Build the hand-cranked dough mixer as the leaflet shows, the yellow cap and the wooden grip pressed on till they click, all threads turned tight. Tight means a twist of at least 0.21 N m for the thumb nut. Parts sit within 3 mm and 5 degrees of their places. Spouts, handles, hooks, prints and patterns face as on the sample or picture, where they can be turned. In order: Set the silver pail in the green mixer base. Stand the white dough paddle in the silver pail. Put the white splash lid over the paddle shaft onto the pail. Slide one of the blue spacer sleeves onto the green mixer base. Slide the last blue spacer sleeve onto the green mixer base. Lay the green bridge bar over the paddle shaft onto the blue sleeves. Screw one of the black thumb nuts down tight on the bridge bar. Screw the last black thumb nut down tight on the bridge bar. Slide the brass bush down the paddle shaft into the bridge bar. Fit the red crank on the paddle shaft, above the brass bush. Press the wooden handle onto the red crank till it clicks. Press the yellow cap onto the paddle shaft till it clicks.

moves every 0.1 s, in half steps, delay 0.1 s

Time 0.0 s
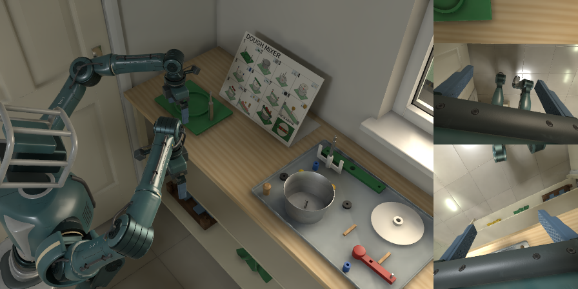C547 R464775466500600501455499589110e448735394 L462788557501600500545500411110e388747560

hold
R500496500 L500496500
R500484500e500484500 L500484500e500484500
R500468500e500466500 L500468500e500466500
R500456500e500456500 L500456500e500456500
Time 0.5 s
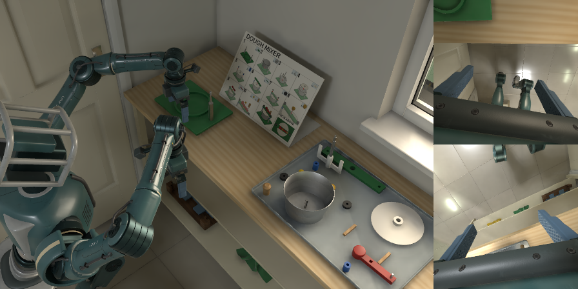C547 R465771466500600501455499589110e448732394 L462784557501600500545500411110e388744560

R500448500e498456502 L500448500e502456498
R500448500e498456502 L500448500e502458498
R498454500e500458500 L500456500e500458500
R500458500e500458500 L500458500e500456500
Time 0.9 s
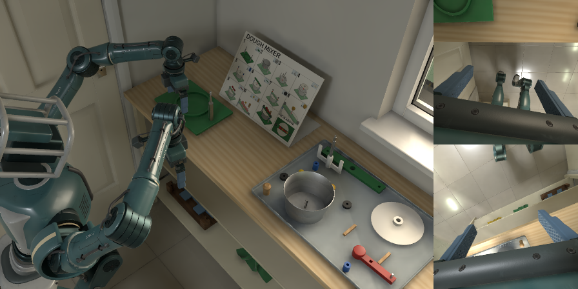C547 R464761466500600501455499589110e447722394 L462774557501600500545500411110e388734559

R500462500e500458500 L500460500e500458500
R500462500e500458500 L500460500e500458500
R500460500e500460500 L500462500e500460502
R500460500e502460500 L500462500e500460500
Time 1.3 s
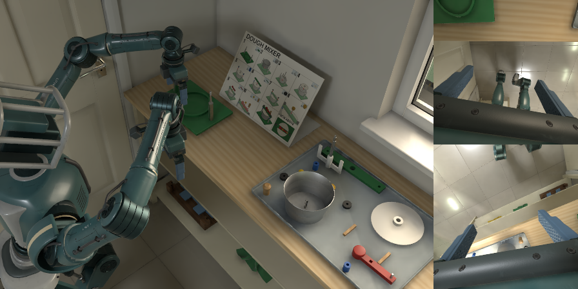C547 R464752466500600501455499589110e447713394 L462765557501600500545500411110e388725559

R500468500e502462498 L500468500e498460502
R500482500e502470498 L500480500e498470504
hold
hold
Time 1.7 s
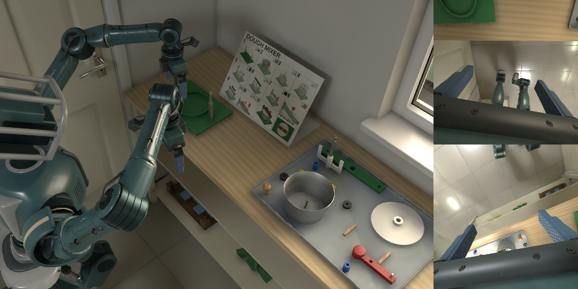C547 R464748466500600501455499589110e448707394 L462760557501600500545500411110e388719560

hold
hold
hold
hold
R504500504502500498500
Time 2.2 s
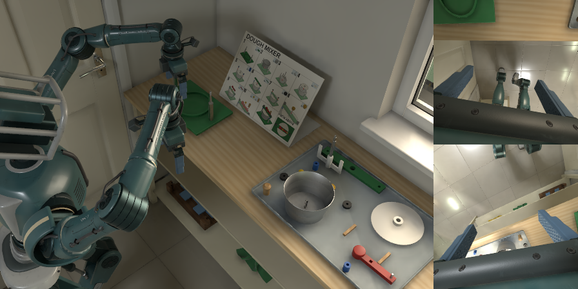C547 R464748466500600501455499589110e448707394 L462760557501600500545500411110e388719560

R511502507504498496500
R519504512507496491500
R528506517511494487500
R535506522514492482500
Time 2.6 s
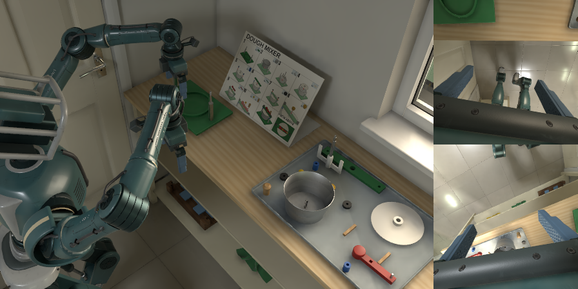C547 R467748468505600505453498588110e449708394 L462760557501600500545500411110e388719560

R541504527516488478500
R550502534517486474500
R557498540521482469500
R559492541522480465500
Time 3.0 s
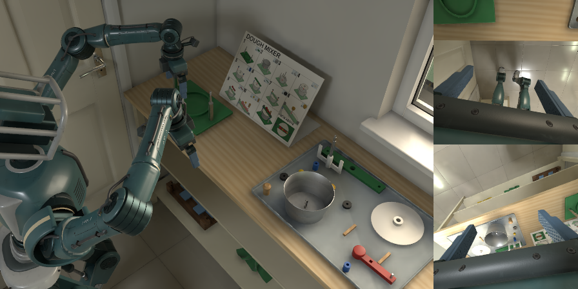C547 R477749475520596518445496583110e451710393 L462760557501600500545500411110e388719560

R562484545523476459500e505510489
R560476549523472455500e505508489
R559466554524468451500
R553456558524466447500
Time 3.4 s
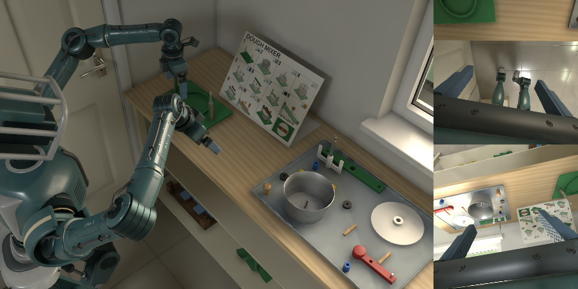C547 R490745485542581540430502571110e453713390 L462760557501600500545500411110e388719560

R545448559523460441500
R531438559523456437500
R513432559520454433500
R495426557520450427500e508518485
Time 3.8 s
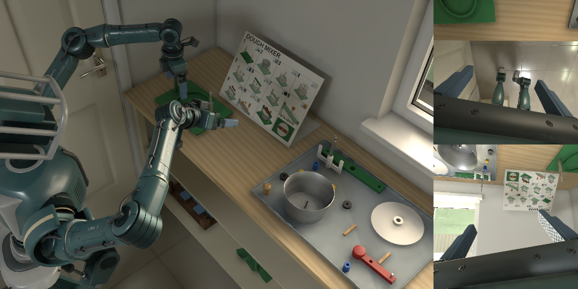C547 R498735496555555563418521553110e455716388 L462760557501600500545500411110e388719560

R472426552518448425500
R449430544515446422500
R426440539513442418500
R406456527511440418500e510526483
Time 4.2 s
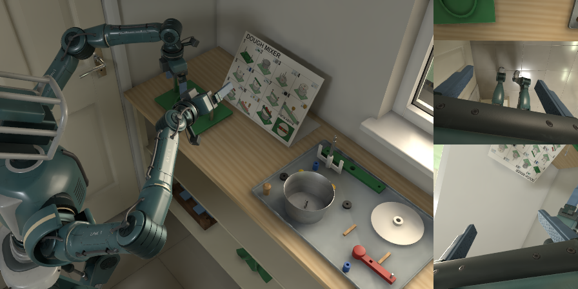C547 R490718508541511591429567524110e458722384 L462760557501600500545500411110e388719560

R389470515510440416500e506522483
R377490502508440414500e508524483
R370514489504438413500e510526485
R368532475506436411500
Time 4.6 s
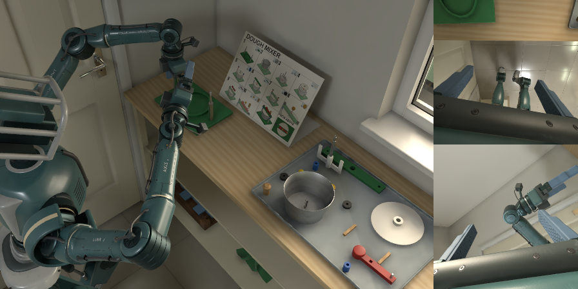C547 R466714510498492600476597508110e459727381 L462760557501600500545500411110e388719560

R373554462504436409500
R386570451502438409500e507522491
R407584444500440409500e507520495
R433594439500440409500e508516499
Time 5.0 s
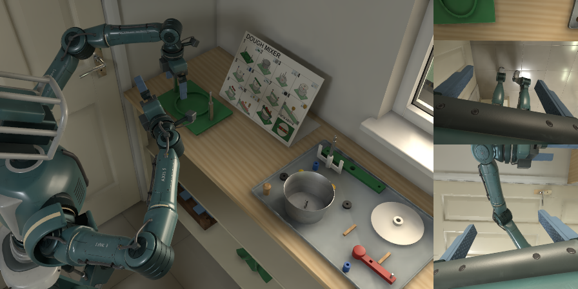C547 R440726501451507587538591514110e461732378 L462760557501600500545500411110e388719560

R461598438498442412500e509512505
R487596439496444414500e509510507
R513592440495448418500e509510511
R534586444491450423500e509506511
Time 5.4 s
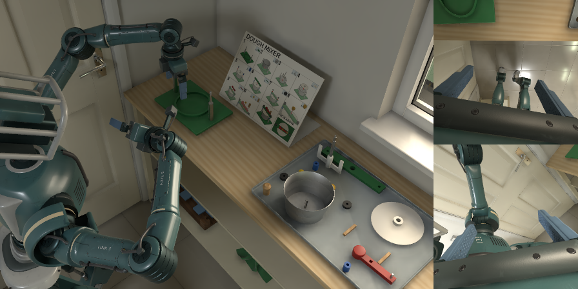C547 R433744489436541566573558535110e462734379 L462760557501600500545500411110e388720560

R550576446489454427500e510506515
R562562448486458433500e510506515
R571552450483462440500e510506515
R575540453482468446500e508504515
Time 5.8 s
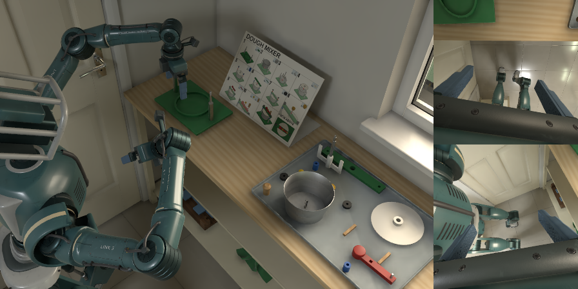C547 R445762476453579539577515562110e465736382 L462760557501600500545500411110e388719560

R573530455480472452500e508504513
R572520457479474456500e508504513
R566512460479478462500e506502513
R560506463480484468500e505504509
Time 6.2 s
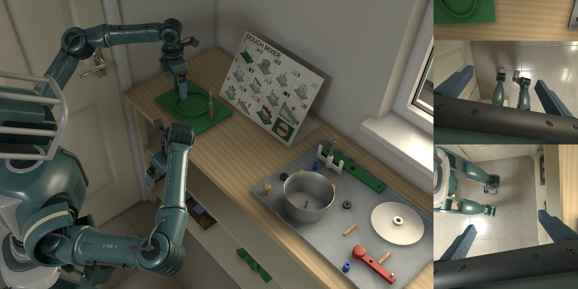C547 R461768466477596519564500577110e466737385 L462760557501600500545500411110e388720560

R552502466481488474500e505504509
R545500471484490480500e505504507
R535498476486492484500e503502506
R528496481488494487500e503500506
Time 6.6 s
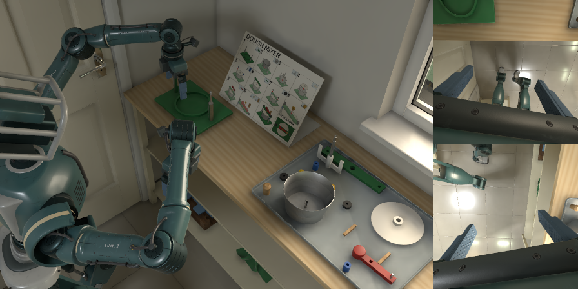C547 R472768460494600506557499582110e467738386 L462760557501600500545500411110e388719560

R520498486491496491500e502502504
R511500491495498495500
hold
hold
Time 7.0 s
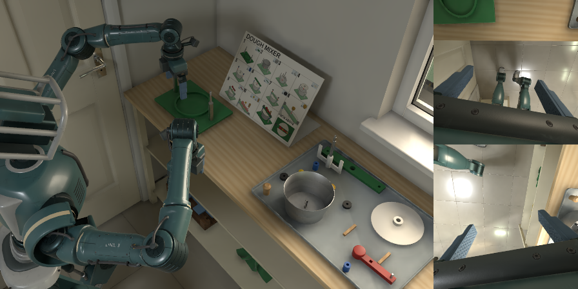C547 R475768457500600500555500584110e467739386 L462760557501600500545500411110e388719560

R500500500
B501499503
B505496510
B510492520
